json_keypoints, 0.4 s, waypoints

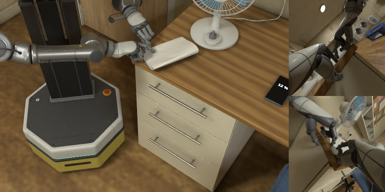R 168 360 731, -1 44 -90, -6 90 44, 0, tips 27 85 102, 32 118 131, 5 44 70, -11 41 64. L 90 406 745, 49 41 -77, -79 -17 -59, 27, tips 14 -20 134, 16 -80 135, 6 -47 80, -11 -44 71. Camera 1208 252 1764, -63 8 -77, 13 99 -1
{"right": {"points": [169.3, 307.6, 838.7, 169.0, 351.2, 726.5, 167.7, 369.2, 735.3], "thumb": [27.2, 84.9, 101.5], "index": [31.6, 118.4, 130.8], "middle": [5.4, 43.9, 70.2], "ring": [-10.8, 40.5, 63.5]}, "left": {"points": [30.5, 357.0, 837.1, 71.2, 401.9, 730.8, 108.5, 409.8, 759.0], "thumb": [13.6, -20.2, 134.3], "index": [16.2, -80.3, 135.2], "middle": [6.2, -47.2, 80.2], "ring": [-10.6, -43.5, 71.4]}}

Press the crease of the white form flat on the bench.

{"right": {"points": [169.4, 307.6, 837.1, 169.2, 350.7, 724.7, 168.0, 368.7, 733.4], "thumb": [26.2, 82.5, 104.1], "index": [31.5, 118.4, 131.9], "middle": [5.8, 43.4, 70.0], "ring": [-10.7, 40.4, 63.7]}, "left": {"points": [25.8, 355.7, 836.9, 66.2, 400.5, 730.5, 103.2, 408.3, 758.2], "thumb": [14.2, -20.6, 134.4], "index": [16.5, -80.3, 135.8], "middle": [6.2, -47.2, 80.3], "ring": [-10.7, -43.3, 70.8]}}
